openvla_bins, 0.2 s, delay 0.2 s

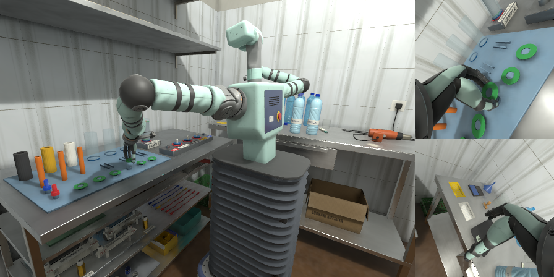R 313 -296 1429, -3 96 27, 11 -26 96, 81, tips 13 -10 103, 18 89 104, 3 90 105. L -352 94 908, -3 96 27, 68 22 -70, 39, tips 13 -13 105, 20 -64 105, 5 -65 105. Base. Camera 393, 3 -96 -26

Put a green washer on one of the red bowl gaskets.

128 128 128 128 128 128 255 128 128 128 128 128 128 128 128 128 146 114 159 127 136 130 79 128 128 128 128 128 128 128 128 128 128 128 128
